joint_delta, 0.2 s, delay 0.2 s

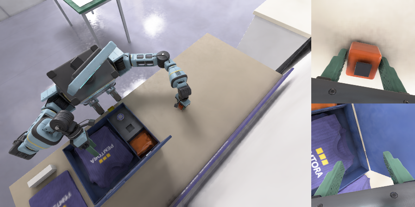R joints 149 40 -74 102 84 -101 -30, 557 -197 1137, 57 -1 -82, 82 0 57, 70. L joints 124 54 -92 76 91 -89 -72, 597 417 826, 0 0 -100, -100 7 0, 56. Torso joints 305. Base. Camera 871 -13 1850, -37 25 -89, 66 75 -6

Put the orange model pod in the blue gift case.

L500500500500500500500485 B500500500
